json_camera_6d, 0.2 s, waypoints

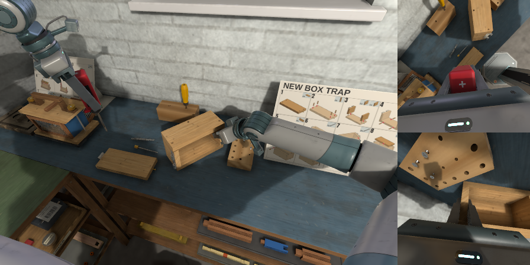R 80 6 804, -35 9 93, -84 40 -36, 19. L -318 -93 596, 24 60 76, 54 57 -62, 42. Base. Camera 636, -4 -71 -70
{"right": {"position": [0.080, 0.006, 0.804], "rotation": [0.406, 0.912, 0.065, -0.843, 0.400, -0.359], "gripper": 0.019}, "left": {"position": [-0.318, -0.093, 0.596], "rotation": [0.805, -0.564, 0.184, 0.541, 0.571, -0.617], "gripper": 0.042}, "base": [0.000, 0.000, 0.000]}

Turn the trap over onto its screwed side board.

{"right": {"position": [0.079, 0.008, 0.805], "rotation": [0.410, 0.910, 0.060, -0.843, 0.403, -0.357], "gripper": 0.000}, "left": {"position": [-0.318, -0.093, 0.596], "rotation": [0.805, -0.564, 0.184, 0.541, 0.571, -0.618], "gripper": 0.033}, "base": [0.000, 0.000, 0.000]}
